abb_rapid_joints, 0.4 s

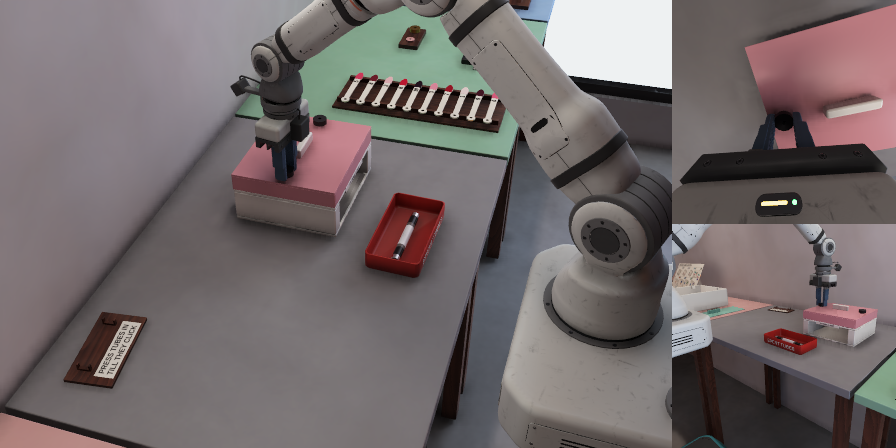R joints 20 44 87 0 48 167, 633 -205 123, 0 0 -100, -13 -99 0, 25. Torso joints 535. Base. Camera 119 924 992, 27 -73 -63, -94 -33 -2
MoveAbsJ [19.8,44.4,87.3,0.3,48.4,167.4], vmax, fine, tool0;
g_MoveTo 24.9;
Set_torso [535.0];
Set_base [0.0,0.0,0.0];

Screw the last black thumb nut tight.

MoveAbsJ [19.5,44.6,87.1,-0.4,48.7,169.5], vmax, fine, tool0;
g_MoveTo 37.9;
Set_base [0.1,0.0,0.0];
